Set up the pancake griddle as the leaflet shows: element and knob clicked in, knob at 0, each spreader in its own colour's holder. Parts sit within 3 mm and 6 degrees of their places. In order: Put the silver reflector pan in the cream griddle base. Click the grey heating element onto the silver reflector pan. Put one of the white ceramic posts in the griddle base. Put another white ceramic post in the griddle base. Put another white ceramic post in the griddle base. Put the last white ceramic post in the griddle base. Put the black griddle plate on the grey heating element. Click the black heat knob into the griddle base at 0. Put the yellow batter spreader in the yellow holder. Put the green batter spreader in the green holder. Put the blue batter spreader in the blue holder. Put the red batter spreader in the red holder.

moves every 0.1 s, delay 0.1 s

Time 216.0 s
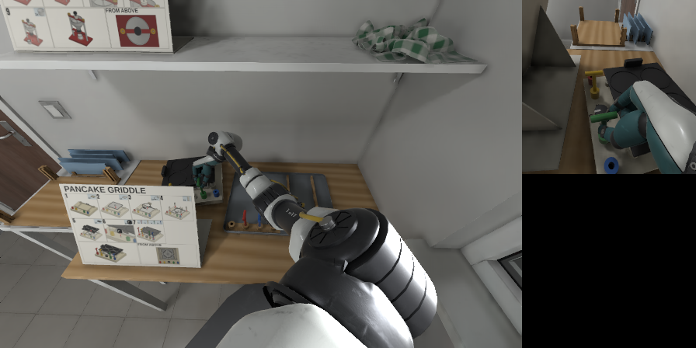C546 R436648378481585451407501537000t516535624i517554626m507545563r490543556l478542551e508609325 E451546

R500504499
R500504498
R500504498
R500504498
R500503499
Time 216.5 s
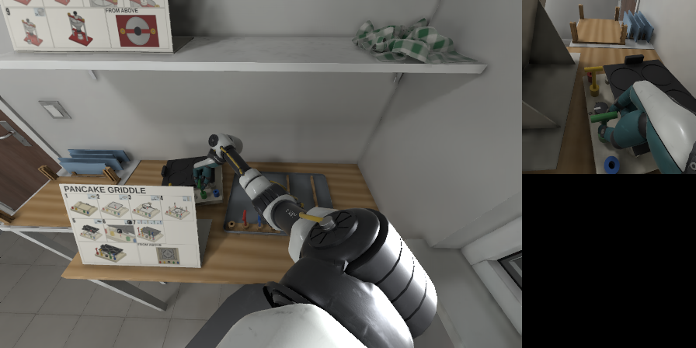C546 R436651378481585451407501537000t516535624i517554626m507545563r490543556l478542551e507609325 E451546

hold
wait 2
Rt501508498i501493498
Rt500501500i500499500
Rt500498500i500502500
Rt500496500i500504500
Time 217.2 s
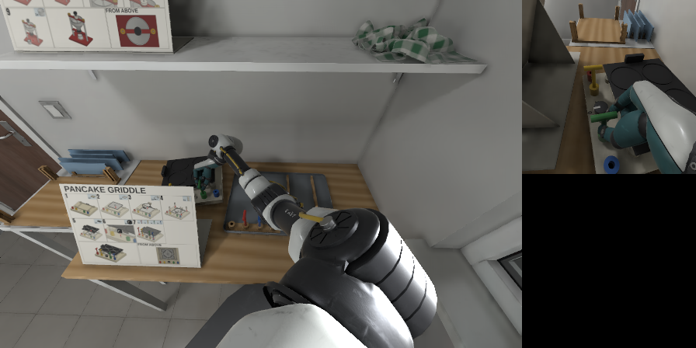C546 R436652378481585451407501537001t516534624i517555626m507545563r490543556l478542551e507608325 E451546

Rt500491499i499511499m500500502r500499502l500499501
Rt499490500i498513499m500499505r500498504l500499503
Rt499496500i498509500m500499504r500497505l501498506
Ri499503500m500499507r500499506
R501493501m499500506l500500502
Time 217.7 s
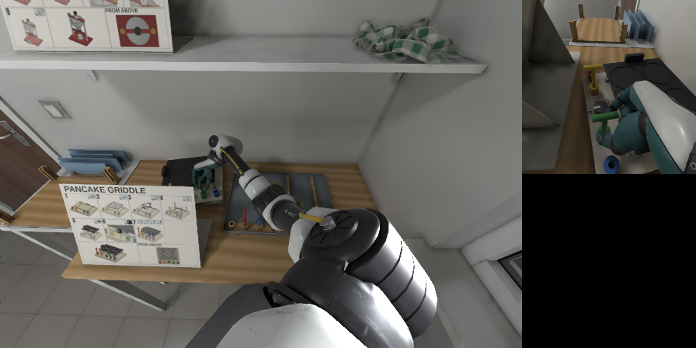C546 R436652378481585451407501537017t515524624i515568625m507544567r490541560l478540554e507608325 E451546

R503484506m499500505r500501503l500500502
R507475511500502500500r500500502
R512471514500504499500m500500502r500500502
R519474514501509498500l500500502
R527482508501516497500
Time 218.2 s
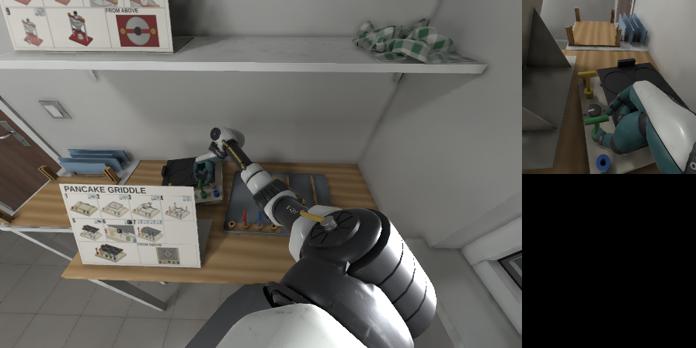C546 R438644383480585452408501540015t515526624i515568625m506543573r490541565l478539558e509606328 E451546

R534493501502523496500
R538500495502526496500l501500501
R539504491503526497500
R538506489503526498500
R538508487503526498500
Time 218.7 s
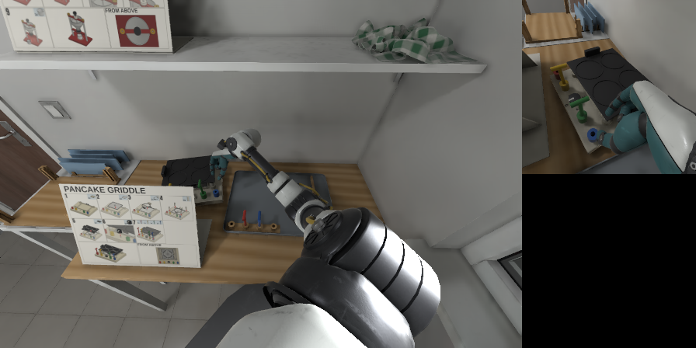C546 R454641385470588464429504571015t515526624i515568625m506543574r490541566l479539560e534614322 E451546

R538509486503525498500
R537509485504523499500
R537510485504522499500
R536510485504521500500
R535510484504520500500
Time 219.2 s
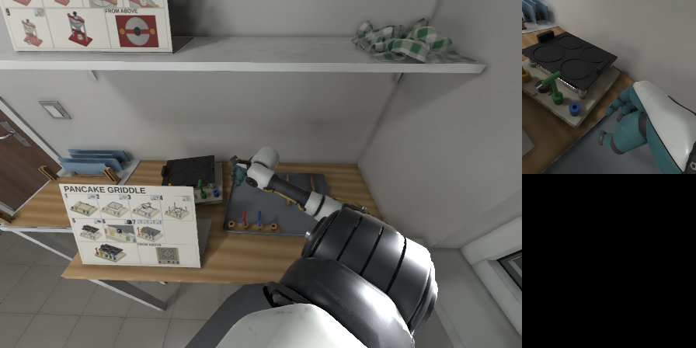C546 R473646379461591486465500594015t515526624i515568625m506543574r490541566l479539560e562612311 E451546

R534509483504518501500
R533509483504517501500
R532509482504516502500
R532509480505516503500
R532508478505516503500
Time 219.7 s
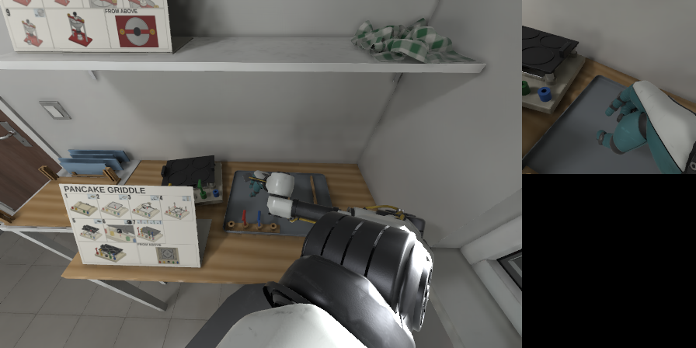C546 R491651372458591505496492600015t515526624i515568625m506543574r490541566l479539560e580603302 E451546

R531507475504516504500
R530505469504517507500
R528502461504517511500
R523496453503518515500
R516490449501518517500
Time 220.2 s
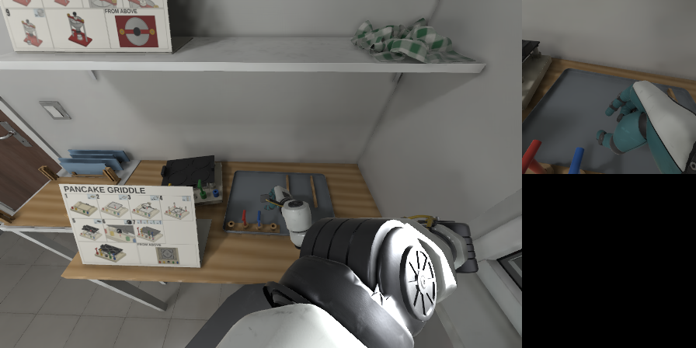C546 R507654358453585525526486596015t515526624i515568625m506543574r490541566l479539560e592594290 E451546

R508487451500517518500
R500488457499514518500
R492496470499511514500
R485507488499506509500
R483512501499502504500
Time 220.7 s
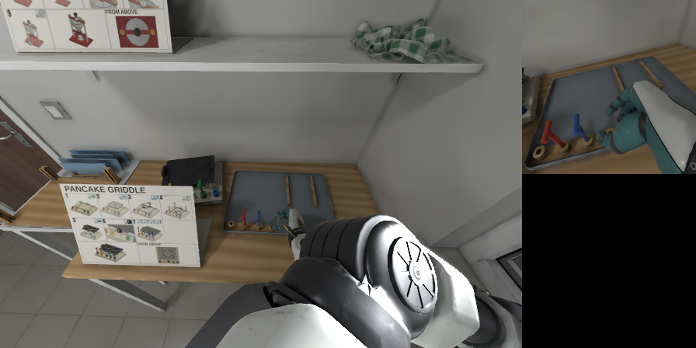C545 R511649337440569540553497585015t515526624i515568625m506543574r490541566l479539560e591601255 E451546

R489508504
hold
hold
hold
hold
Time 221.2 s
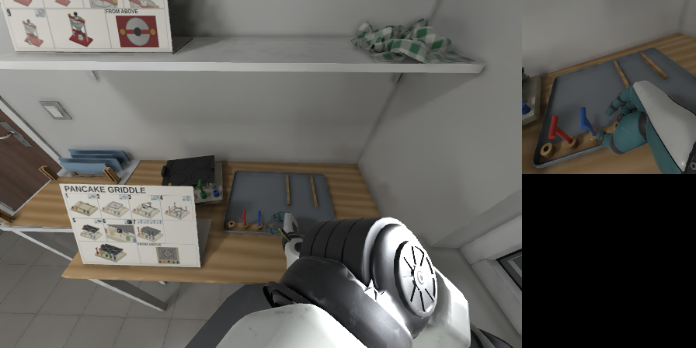C546 R507653337438567541555500584015t515526624i515568625m506543574r490541566l479539560e584607248 E451546

hold
R497499501
R496499501
hold
R497499500
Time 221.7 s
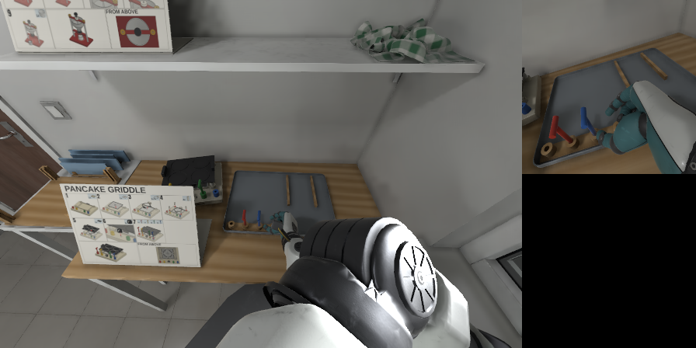C545 R507652337438567541555500584015t515526624i515568625m506543574r490541566l479539560e583608248 E451546

hold
hold
hold
R494504504
R489510507
R485513510
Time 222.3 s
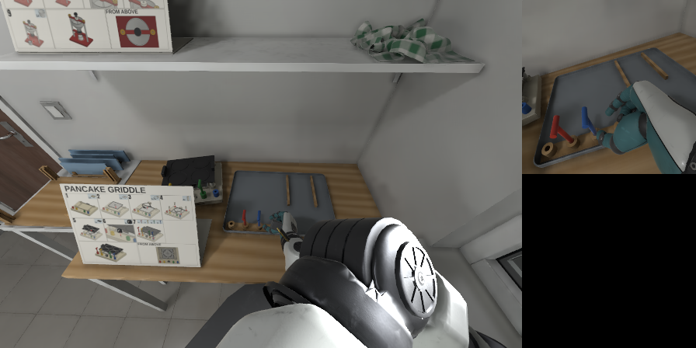C545 R506653338438567541555500584015t515526624i515568625m506543574r490541566l479539560e582609248 E451546

R484514510499500500500
R486513509
R488511507
R491507505
R493504504
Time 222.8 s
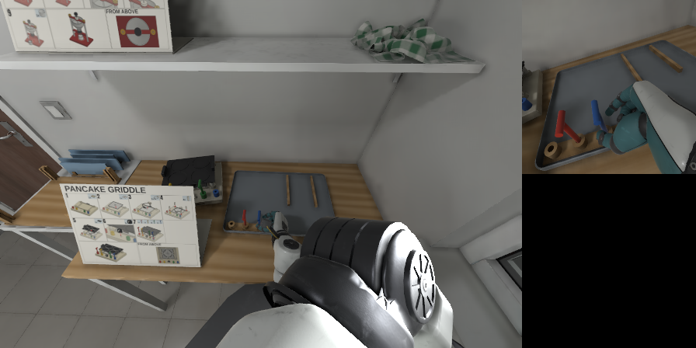C545 R499660343438567540555500584015t515526624i515568625m506543574r490541566l479539560e573618248 E451546

R496502502
hold
hold
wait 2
Rt500505500i500496500
hold
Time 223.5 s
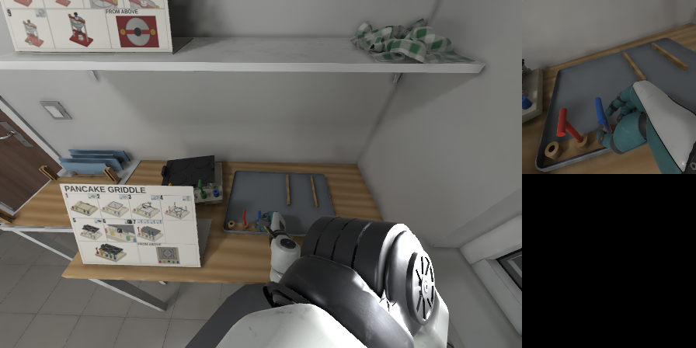C545 R498662344438567540555500584015t515526624i515568625m506543574r490541566l479539560e570619249 E451546

Ri500495500
Rt500504500i500495500
Rt500504500i500495500
Rt500504500i501495500
Rt500504500i501495500
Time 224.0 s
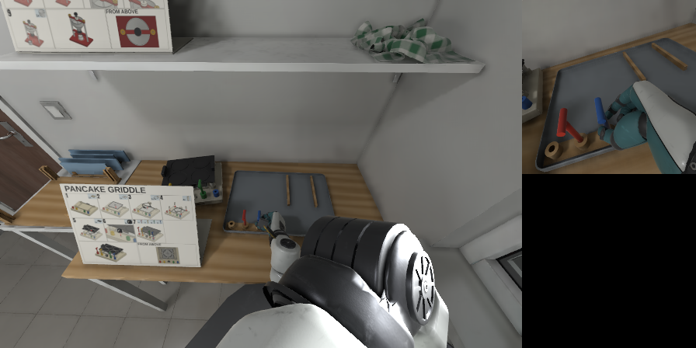C545 R498662344438567540555500584004t515533624i515561625m506543574r490541566l479539560e570619249 E451546

Rt500504500i501495500
Rt499504500i500495500
Rt500503499i500496499l500500499
Rt500508497i501492497m500500498r500500498l500500498
Rt501513495i502488495m500500497r500500497l500500497
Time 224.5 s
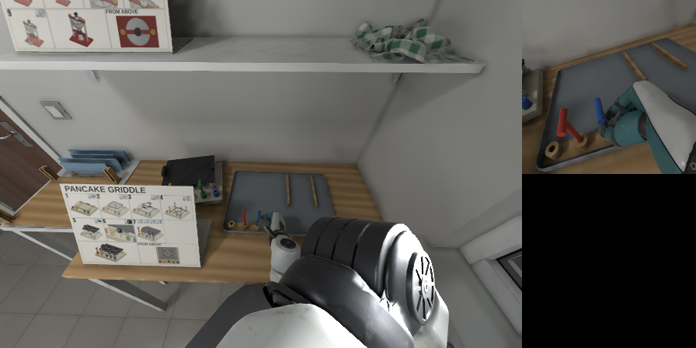C545 R498662344438567540555500584000t515535625i516557626m506543574r490541566l479539559e570619249 E451546

Rm500500497r500500497
Rt501513496i502487495m500500497r500500497l501500497
Rm500500497r500500497
Rt501509498i501491497m500500497r500500497l501501498
Rt501505498i501494498m500500497r500500497l500500498
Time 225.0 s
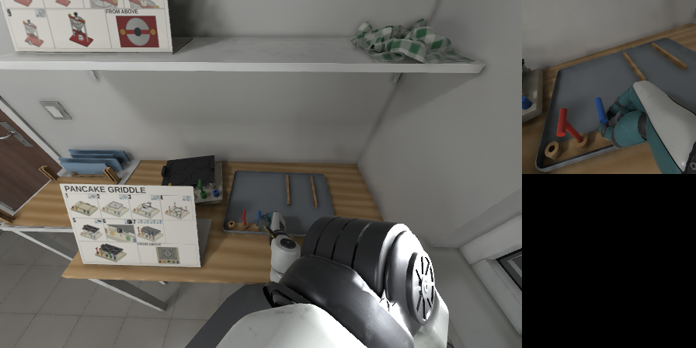C545 R498662344438567540555500584000t515537624i516556625m506544569r490541561l479540555e570619249 E451546

Rm500500497r500501498l500501498
Rt501506498i501494498
Rm500501499
R498496500
R498490500
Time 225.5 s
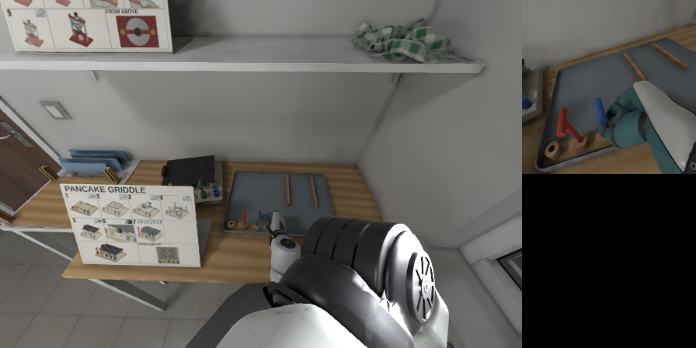C545 R498662344438567540555500584000t515536624i516556625m506544566r490541558l479541553e570619249 E451546

R499483499
R499476499500500500500
R496471505
R490469516
R481469529
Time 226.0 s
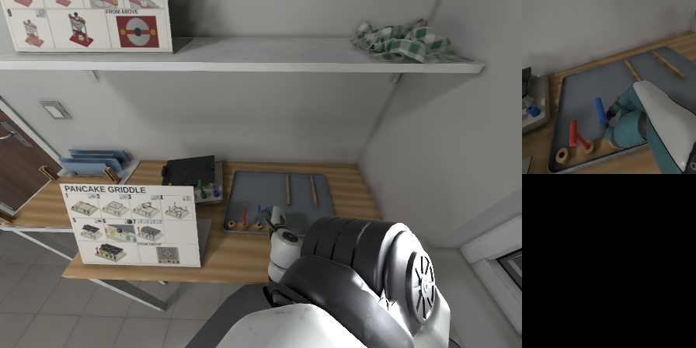C545 R497651345438567540555500584000t515536624i516556625m506545566r490541558l479541553e572618250 E451546

R470471538501499500500
R461476542500498500500
R453480540500496500500
R448485537500494500500t501508498i501493498
R445489534500493500500t501509497i501492497m500500499r499501499
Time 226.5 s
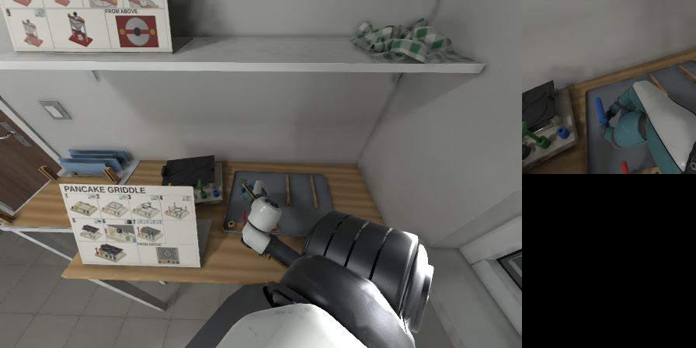C546 R480639364436567537551501586000t515536624i516556625m506545566r490541558l479541553e557629269 E451546

R446493531500493500500t502510497i502490497m500500498l500501499
R447498528500493500500t502511497i502489496r500501498
R454505523500493500500t502512496i502488495m500500498r500501498l500501498
R462511518500494500500t502513496i502487495
R475517512
